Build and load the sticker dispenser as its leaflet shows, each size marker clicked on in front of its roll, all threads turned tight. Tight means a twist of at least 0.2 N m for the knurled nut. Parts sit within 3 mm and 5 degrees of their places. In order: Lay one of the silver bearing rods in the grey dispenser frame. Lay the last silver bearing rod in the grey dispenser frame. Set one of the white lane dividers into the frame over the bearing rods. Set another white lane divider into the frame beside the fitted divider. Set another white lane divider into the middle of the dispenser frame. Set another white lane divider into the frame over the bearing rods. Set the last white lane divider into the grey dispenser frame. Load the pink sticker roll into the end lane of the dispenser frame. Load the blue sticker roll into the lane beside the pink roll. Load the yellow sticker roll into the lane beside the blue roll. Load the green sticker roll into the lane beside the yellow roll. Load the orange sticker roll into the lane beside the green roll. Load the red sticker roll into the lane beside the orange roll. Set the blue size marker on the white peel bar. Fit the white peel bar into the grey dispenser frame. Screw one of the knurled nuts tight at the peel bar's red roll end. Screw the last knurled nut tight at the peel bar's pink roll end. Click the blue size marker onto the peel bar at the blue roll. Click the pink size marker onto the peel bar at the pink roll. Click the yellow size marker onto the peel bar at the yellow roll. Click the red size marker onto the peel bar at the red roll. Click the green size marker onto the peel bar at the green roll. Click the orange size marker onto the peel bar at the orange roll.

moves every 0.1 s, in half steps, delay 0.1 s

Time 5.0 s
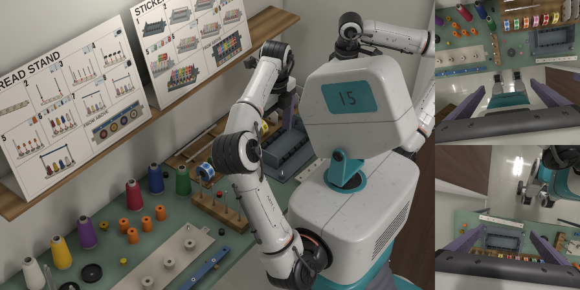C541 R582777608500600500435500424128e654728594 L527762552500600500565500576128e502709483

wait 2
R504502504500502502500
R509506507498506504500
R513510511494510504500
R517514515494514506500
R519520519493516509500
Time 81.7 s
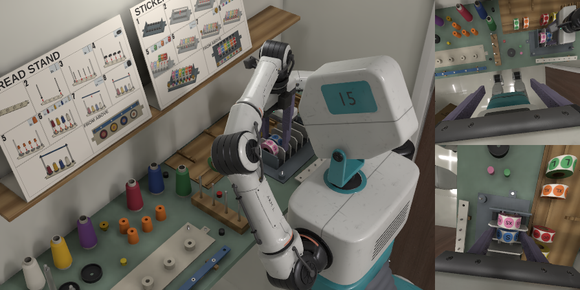C541 R539835631501600501424500565068e613775630 L527762552500600500564500576128e502709483

R500456500
R498432502
R496422506
R488436527502500502500
R474468560504500506500
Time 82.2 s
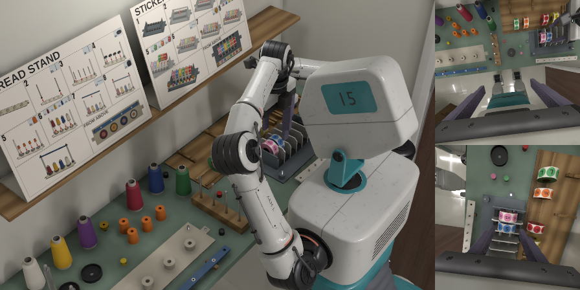C541 R538820632500600501424499565068e611771630 L527762552500600500564500576128e502709483

R466494583505500508500
R463506591507500510500
R466518581509500507500
R475534562506500506500
R483542539504500504500
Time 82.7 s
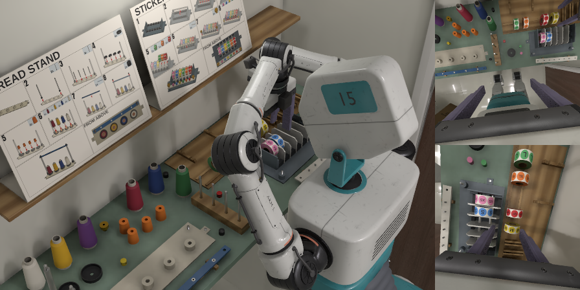C541 R529820652494600505424492565068e605770629 L527762552500600500565500576128e502709483

R491536519
R496522504502500502500
hold
R502502500
hold
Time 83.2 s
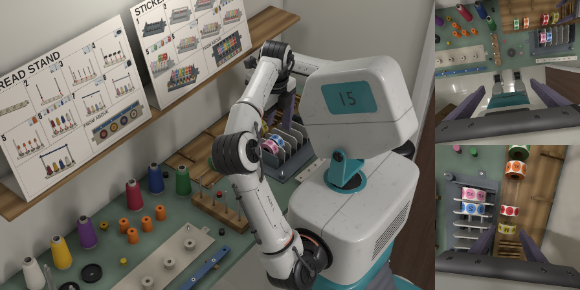C541 R528826656492599507424489564068e603773629 L527762552500600500565500576128e502709483

hold
hold
R498526502
R498552504
R498560506
R496550504
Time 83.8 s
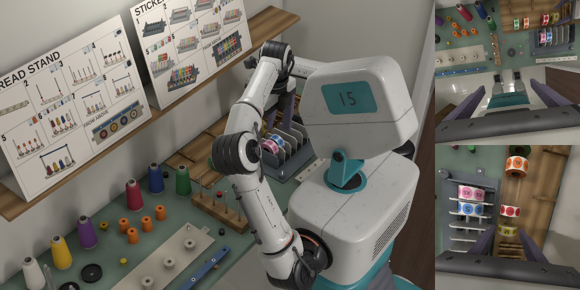C541 R527832657492599507424490564068e604775630 L527762552500600500564500576128e502709483

R498530502
hold
R500500500
hold
R500500500500500500496
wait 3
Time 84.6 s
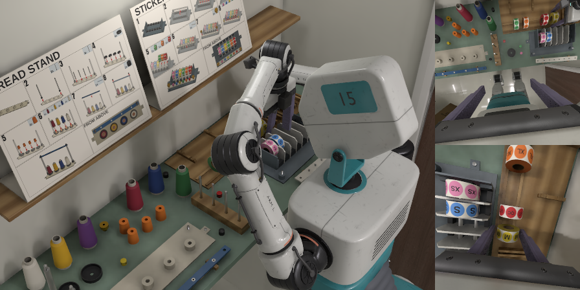C541 R527839657492599507424489564068e604778630 L527762552500600500564500576128e502709483

hold
R500500500500500500496
hold
R500500500500500500496
hold
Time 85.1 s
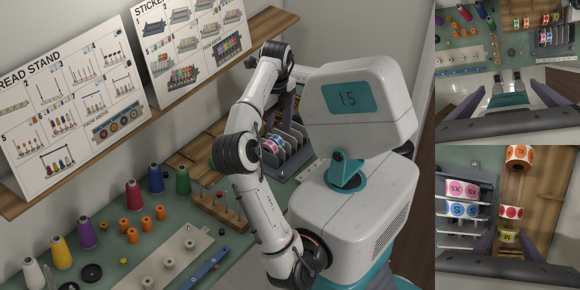C541 R527839657492599507424489564060e604778630 L527762552500600500564500576128e502709483

R500500500500500500496
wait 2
R500492500
R504462496
R509428491e510464499
R524414478e522462500
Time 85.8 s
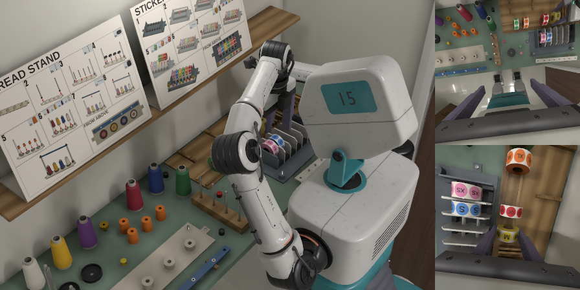C541 R528834657492599507424489564057e604777630 L527762552500600500564500576128e502709483

R541416463
R552426450496500496500
R556442440494500494500
R549482432489500489500
R541522435489500487500
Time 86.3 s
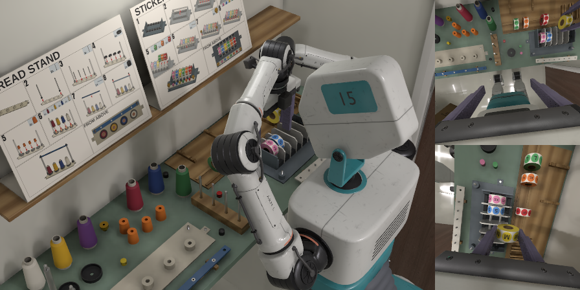C541 R540815644494600505424492565057e614769629 L527762552500600500565500576128e502709483

R525540458491500489500
R509536485
R500522496
R500508500
hold
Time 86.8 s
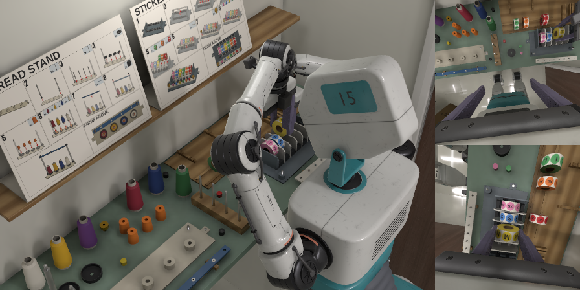C541 R544822637500600500424500565057e617771630 L527762552500600500564500576128e502709483

R500500500
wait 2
R500518500
R502536500
R502542502
R500536502
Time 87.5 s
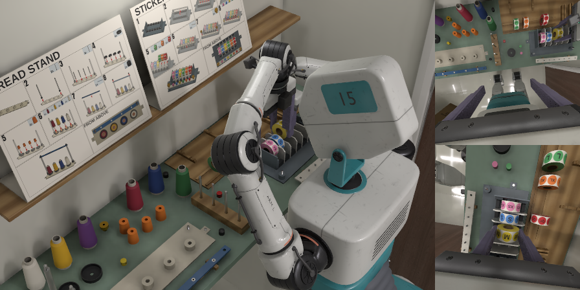C541 R544827637500600500424500565057e618774630 L527762552500600500565500576128e502709483

R500528500
R500522500502500500500
R500518500
R500516500
hold
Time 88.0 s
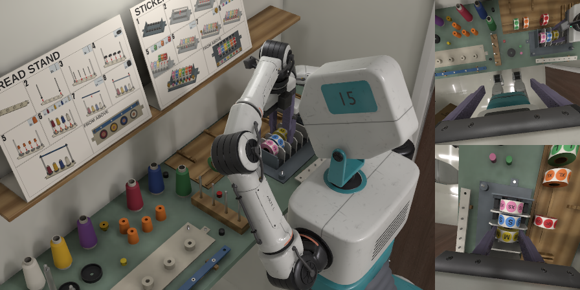C541 R544834637501600501424500565057e618776630 L527762552500600500564500576128e502709483

hold
hold
R500502500500500500511
hold
hold
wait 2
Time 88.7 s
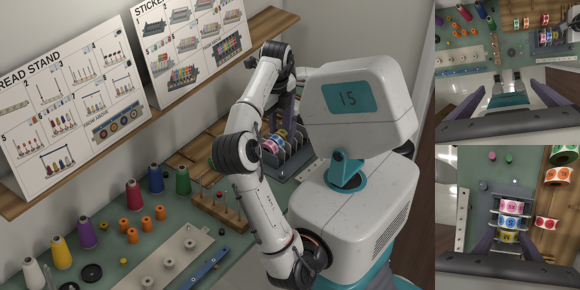C541 R544835637500600501424500565068e618776630 L527762552500600500564500576128e502709483

hold
R500480498
R500448498e496478500
R492424497e488466499
R481418491 Le502504500
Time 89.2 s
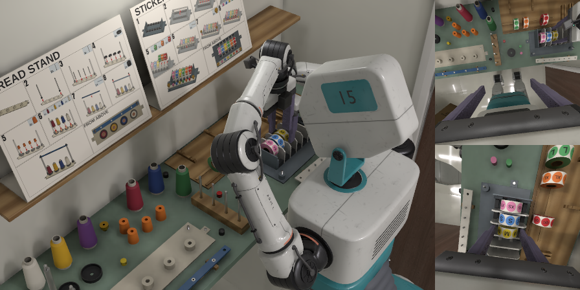C541 R544827637500600501424500565068e618774630 L527762552500600500565500576128e502708483

R458436481500502502500
R427468465502500504500
R406498457504500504500
R398506456504500504500
R400506453502500506500
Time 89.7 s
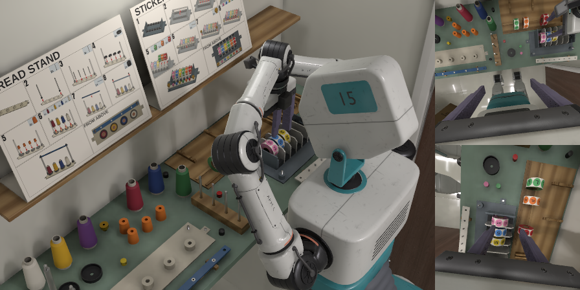C541 R524817628498600503424496565068e599767628 L527762552500600500564500576128e502709483

R402506453502500506500
R402506455504500506500
R402506455504500506500
R411512459502500506500
R425526468502500506500
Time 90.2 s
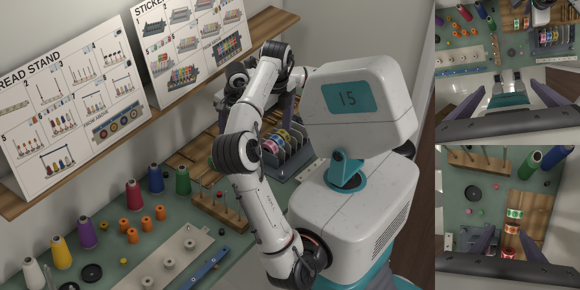C541 R500819616494600506424492565068e579766623 L527762552500600500564500576128e502709483

R448536482
R475536494
R492524501
R498510500
hold
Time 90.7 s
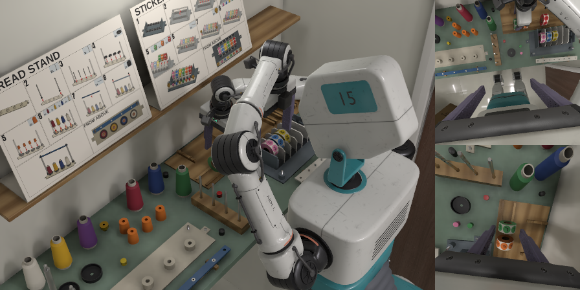C541 R491826613492599507425490565068e570769618 L527762552500600500565500576128e502709483

hold
hold
hold
R500526502500498500500
R498552504
R496560504
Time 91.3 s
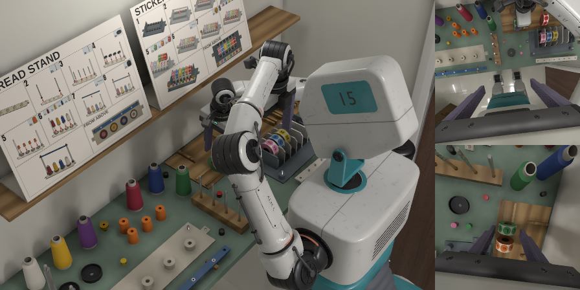C541 R491830613492599507424490564068e570771618 L527762552500600500564500576128e502709483

R496550504
R498530502
hold
hold
hold
R500498500500500500496
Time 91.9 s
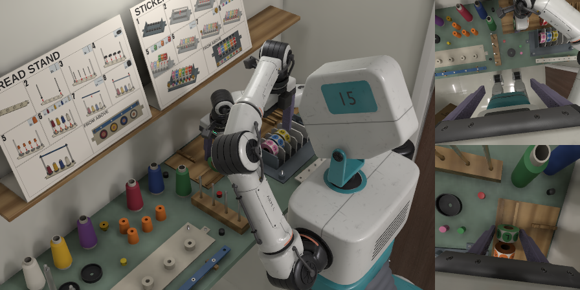C541 R490839614492599507424490564068e570776619 L527762552500600500564500576128e502709483

hold
R500500500
hold
R500500500500500500496
hold
R500500500500500500496
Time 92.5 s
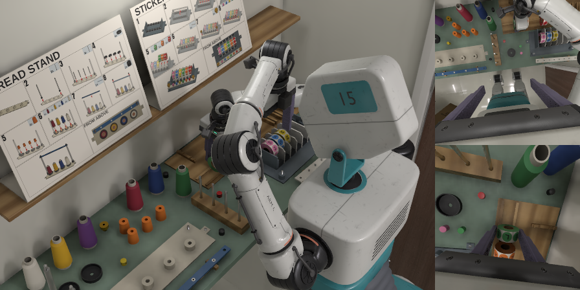C541 R490839614492599507424490564060e570776619 L527762552500600500564500576128e502709483

hold
R500500500500500500496
hold
R500482500
R500450500
R508426501
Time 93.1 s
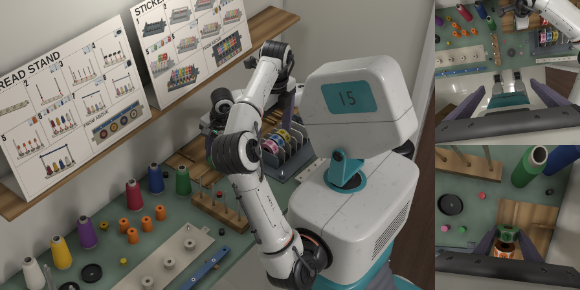C541 R490836614492599507424490564057e570775619 L527762552500600500565500576128e502709483

R526420504
R547430514
R568446523
R581462530
R587468534
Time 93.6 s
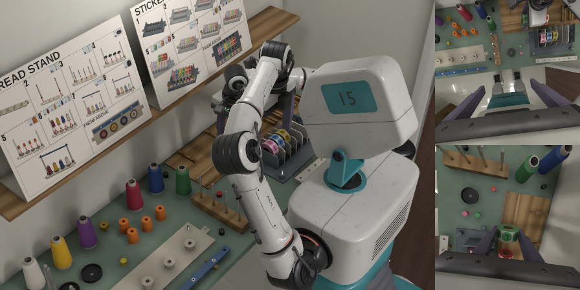C541 R502818618491599507424489564057e578767622 L527762552500600500565500576128e502709483

R589478541498500496500
R592490549495500492500
R592500553495500492500
R592502553496500494500
R592502553496500494500
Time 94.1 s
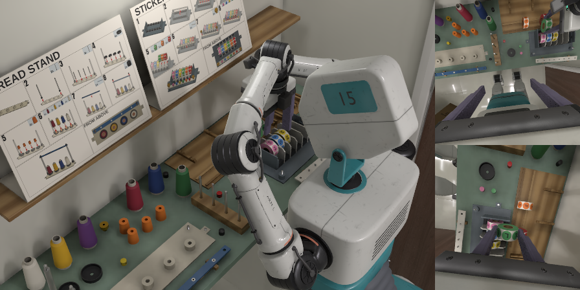C541 R527814630495600504424493564057e600767629 L527762552500600500564500576128e502709482

R592500553495502492500
R584508548495502492500
R569524539
R546534527498500496500
R519534513
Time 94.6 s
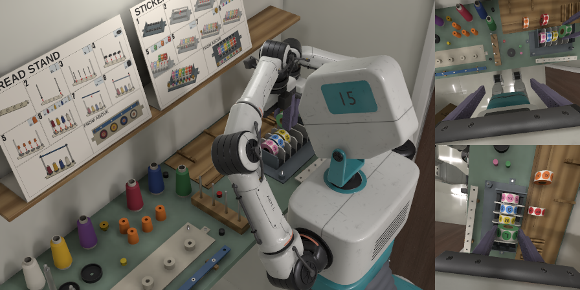C541 R549818643499600500424499565057e619770629 L527762552500600500565500576128e502709482

R502524504
R500510500
hold
hold
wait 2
R498522498500500502500
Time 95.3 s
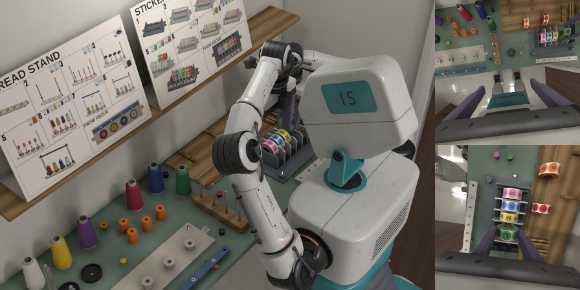C541 R550822644500600500424500565057e621772629 L527762552500600500564500576128e502709483

R498542498e508508499
R500544500e508508499
R500532500e504508500
R502526500e502508500
R502520500e502506500
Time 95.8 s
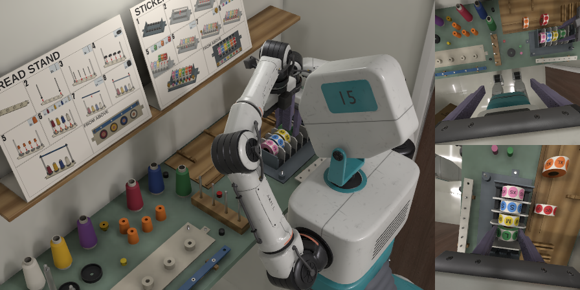C541 R550830643500600500424500565057e623774629 L527762552500600500565500576128e502709482

R500512500e500502500
hold
hold
hold
hold
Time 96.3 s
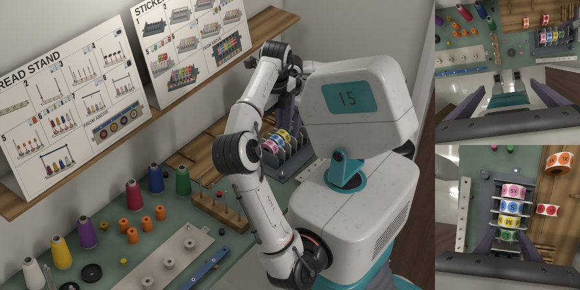C541 R550833643499600500424499565057e623775629 L527762552500600500564500576128e502709483

R500504498500500500511
hold
hold
hold
R500500500
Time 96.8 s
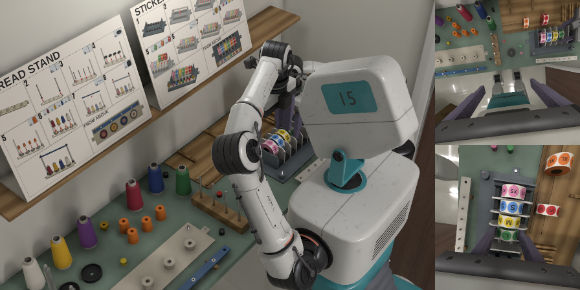C541 R550833643499600500424499565068e623775629 L527762552500600500565500576128e502709483

hold
R500494500
R500468500
R498438500
R490422497
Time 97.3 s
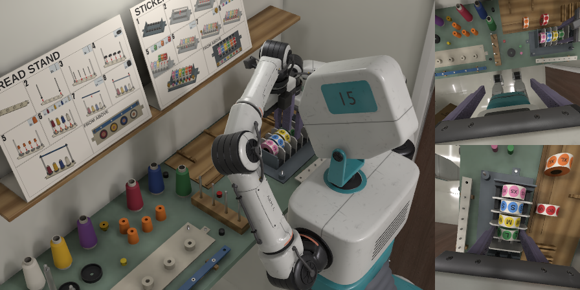C541 R550831643499600500424500565068e623774629 L527762552500600500564500576128e502709483

R479424492
R450452480502500502500
R421484468504500504500
R405504461504500504500
R403508461504500504500
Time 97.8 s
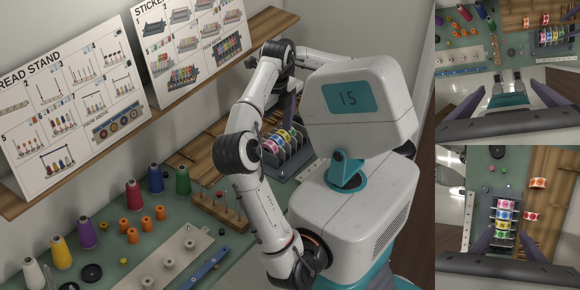C541 R537816638497600502424497565068e608769629 L527762552500600500565500576128e502709483

R405510461504500504500e425492492
R407510461504500506500e425490488
R405508461504500506500
R409510463504500506500
R423524470
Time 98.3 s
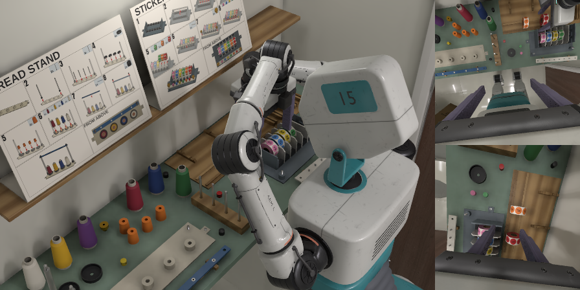C541 R513818628495600505424492565068e590767627 L527762552500600500565500576128e502709483

R442536480502500504500
R467536490
R488528499
R500516502
R502506502
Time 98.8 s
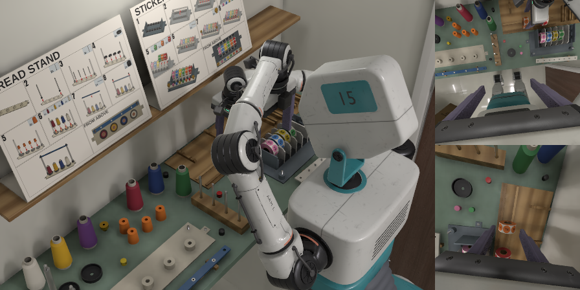C541 R500826623492599507425490565068e579770623 L527762552500600500565500576128e502709483

hold
hold
hold
R498526502
R496552506500498500500
R496560506
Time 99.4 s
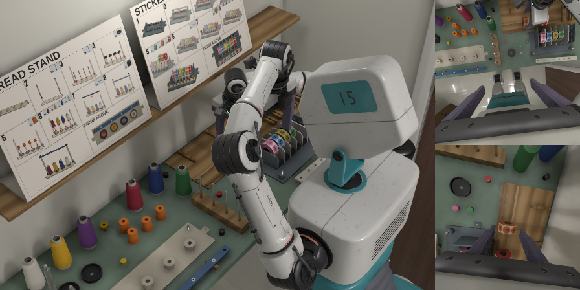C541 R500830624492599507424489565068e580773623 L527762552500600500564500576128e502709482

R496550504
R498530502
hold
hold
hold
